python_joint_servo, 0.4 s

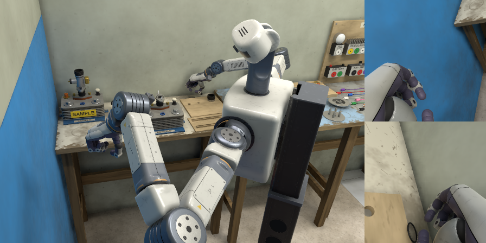R joints 61 93 -81 88 99 -23 -16, 504 -604 46, 17 -7 -98, 98 7 16, 5, tips 18 33 106, 18 61 108, 6 44 74, -10 40 66, -22 39 60. L joints 102 94 -66 134 93 -87 35, 375 353 293, 0 0 -100, -100 9 0, 7, tips 18 -31 107, 18 -63 108, 6 -43 74, -10 -40 66, -21 -39 60. Torso joints 652. Base. Camera -123 975 879, 34 -78 -52, -91 -42 3
right.servo_j([1.059, 1.623, -1.420, 1.538, 1.736, -0.404, -0.274])
right.gripper.move(0.005)
right.move_thumb(0.018, 0.033, 0.106)
right.move_index(0.018, 0.061, 0.108)
right.move_middle(0.006, 0.044, 0.074)
right.move_ring(-0.010, 0.040, 0.066)
right.move_little(-0.022, 0.039, 0.060)
left.servo_j([1.785, 1.647, -1.147, 2.331, 1.632, -1.511, 0.619])
left.gripper.move(0.007)
left.move_thumb(0.018, -0.031, 0.107)
left.move_index(0.018, -0.063, 0.108)
left.move_middle(0.006, -0.043, 0.074)
left.move_ring(-0.010, -0.040, 0.066)
left.move_little(-0.021, -0.039, 0.060)
torso.move(0.652)
base.move(0.000, 0.000, 0.000)

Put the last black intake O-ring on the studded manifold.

right.servo_j([1.052, 1.597, -1.374, 1.568, 1.340, -0.569, 0.352])
right.move_index(0.018, 0.062, 0.108)
right.move_middle(0.007, 0.044, 0.073)
left.move_little(-0.021, -0.039, 0.059)
